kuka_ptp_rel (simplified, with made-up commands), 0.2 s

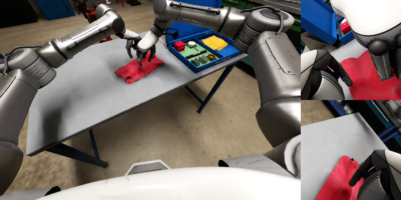R joints 85 45 -71 85 124 -68 -72, 667 -56 884, 15 8 -98, -49 87 0, 28, tips 14 20 134, 16 81 135, 7 47 80, -11 43 71. L joints 76 33 -58 82 79 -63 0, 750 -8 885, 0 0 -100, -50 87 0, 28, tips 14 -20 134, 16 -82 135, 7 -47 80, -11 -43 71. Torso joints 582. Base. Head -8 54. Camera 129 -10 1270, 58 -8 -81, -14 -99 0

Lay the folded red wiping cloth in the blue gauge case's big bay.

R: PTP_REL {A1 -0.43, A2 -0.49, A3 -0.11, A4 -0.30, A5 -0.41, A6 0.31, A7 -0.17}
R: GRIP(27.3)
L: PTP_REL {A1 -0.57, A2 -0.01, A3 -0.10, A4 -0.19, A5 -0.21, A6 0.39, A7 -0.45}
L: GRIP(28.0)
